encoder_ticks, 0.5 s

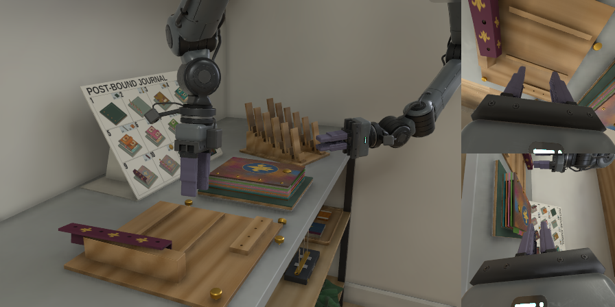R joints -18 34 -58 101 26 20 98, 290 -25 934, 77 64 -7, 0 10 100, 13. L joints 81 44 -119 90 -62 -11 -38, 456 343 924, -2 15 -99, 11 -98 -15, 51. Torso joints 662. Base. Camera 87 997 1220, 39 -87 -29, -91 -41 -1
1845,2431,1387,3192,2340,2279,3165,13,2974,2552,698,3067,1339,1919,1618,51,662,0,0,2048

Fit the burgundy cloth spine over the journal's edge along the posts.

1845,2430,1387,3191,2341,2280,3165,13,2976,2555,696,3056,1332,1920,1614,51,662,0,1,2048
